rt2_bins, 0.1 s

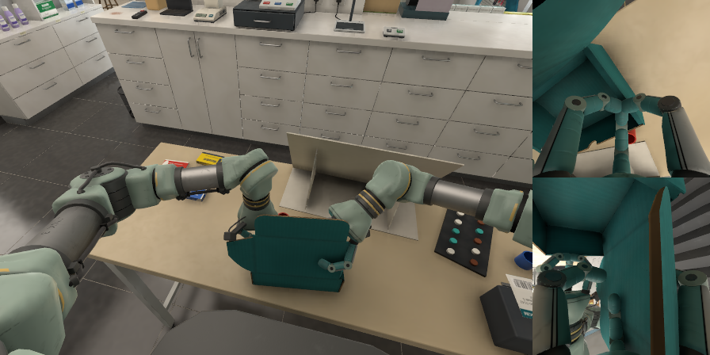R 398 -13 146, -54 63 -57, -82 -24 51, 42, tips 0 -30 133, 26 16 133, -26 3 131. L 444 116 69, -8 -4 -100, -6 100 -4, 0, tips 0 7 131, 6 -3 131, -5 -2 131. Base. Camera 102 14 670, 68 16 -71, 23 -97 0

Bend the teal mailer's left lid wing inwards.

0 128 128 128 128 128 128 143 128 128 128 129 127 127 128 131 127 128 128 128 128 128 128 237 128 128 128 128 128 128 128 128 128 128 128 128
